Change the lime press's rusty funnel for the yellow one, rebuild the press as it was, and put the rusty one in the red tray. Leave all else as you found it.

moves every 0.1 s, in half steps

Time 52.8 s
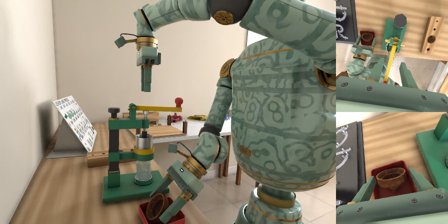C509 R495583362433570476465499594084e545556445 L480508402500600500470500595040e528459348

R526438505
R533418504e525502483
R531416503e515498476
R526424501e500492476
R518446499e491490481
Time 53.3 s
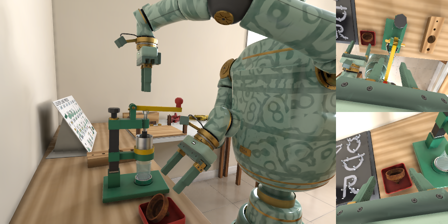C509 R502563362434571475465500594084e549556441 L480508402500600500470500595040e528459348

R509472500e494492489
Re497498497
hold
hold
hold
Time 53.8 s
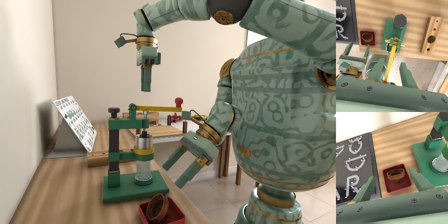C509 R503562362434571476465500594084e548555440 L480508402500600500470500595040e528459348

hold
hold
hold
hold
hold
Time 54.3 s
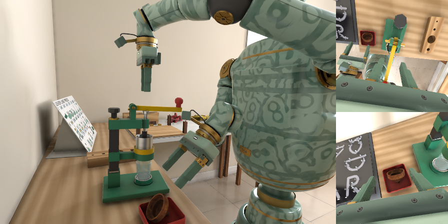C509 R503562362434571476465500594084e548555440 L480508402500600500470500595040e528459348

done
